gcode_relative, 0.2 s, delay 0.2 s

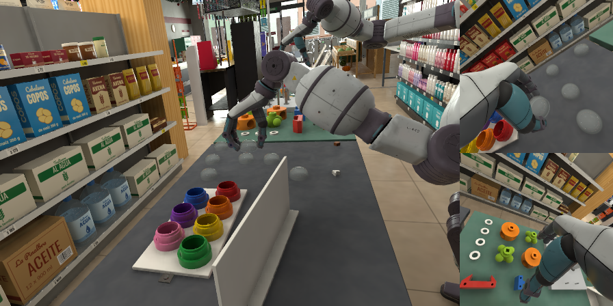R 763 58 272, 0 0 -100, 100 0 0, 119, tips 21 -14 152, 30 130 154, 6 130 155. L 673 602 101, 0 -1 -100, -94 -34 0, 50, tips 22 -21 153, 30 -92 155, 6 -91 155. Base. Camera 179 1320 402, 58 -73 -35, -80 -58 -12

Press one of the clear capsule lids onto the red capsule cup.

T2 G91 G1 X-8.6 Y44.0 Z1.9 A0.0 B0.0 C0.0 S47.5
